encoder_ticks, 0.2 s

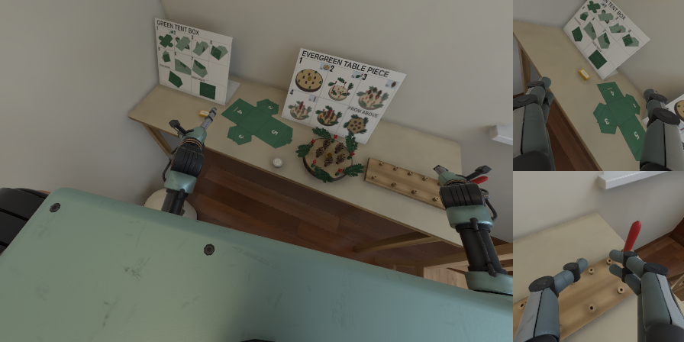R joints -5 42 94 -4 -48 148, 554 -579 141, 67 -51 -54, -60 -80 0, 30, tips 0 -24 146, 12 23 147, -12 23 147. L joints -18 5 126 -26 -47 153, 514 330 211, 86 34 -38, 49 -73 47, 126, tips 0 75 145, 12 -74 147, -12 -74 147. Torso joints 793. Base. Camera 114 14 735, 45 11 -89, 24 -97 0
1996,2526,3112,2004,1500,3734,30,0,-24,146,12,23,147,-12,23,147,1849,2106,3482,1748,1512,3789,126,0,75,145,12,-74,147,-12,-74,147,793,0,0,2048

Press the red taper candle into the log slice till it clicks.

2045,2525,3040,1974,1470,3787,30,0,-24,146,12,23,147,-12,23,147,1848,2106,3482,1748,1512,3789,126,0,75,145,12,-74,147,-12,-74,147,793,0,0,2048
